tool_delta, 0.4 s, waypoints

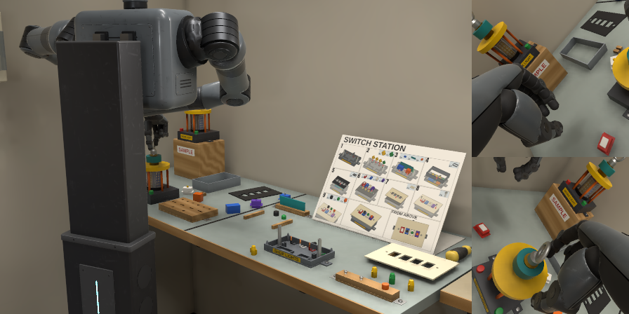R -295 367 1901, 0 100 1, 27 -1 96, 37, tips 17 9 123, 27 81 125, 6 44 75, -13 40 67. L -410 361 2084, 0 100 0, -91 0 -41, 17, tips 16 -30 123, 25 -64 125, 6 -63 124, -13 -40 66. Base. Camera 581, 0 21 98, 100 1 0

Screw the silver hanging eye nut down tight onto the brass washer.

R498485501502499498508t500500500i501514500m500500501r500500500 L498496501500501501501t500500500i500500500m500500501r500500500 B500500501
